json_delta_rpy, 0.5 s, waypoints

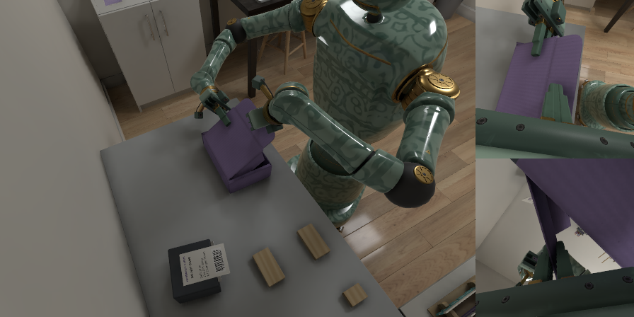R 541 -57 117, 0 100 -2, -56 -2 -83, 8. L 491 32 180, 7 -58 -81, -100 1 -9, 0. Base. Camera 781 512 799, -24 -52 -82, -89 46 -3

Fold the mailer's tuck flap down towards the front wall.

{"right": {"position": {"x": -0.1, "y": 0.0, "z": 0.1}, "rotation": {"roll": 0.1, "pitch": -0.3, "yaw": 0.1}, "grip": 0.00}, "left": {"position": {"x": -11.7, "y": -11.0, "z": -46.3}, "rotation": {"roll": 0.1, "pitch": -9.8, "yaw": -0.2}}, "base": {"forward": 0.1, "left": 0.1, "turn_left": 0.0}}
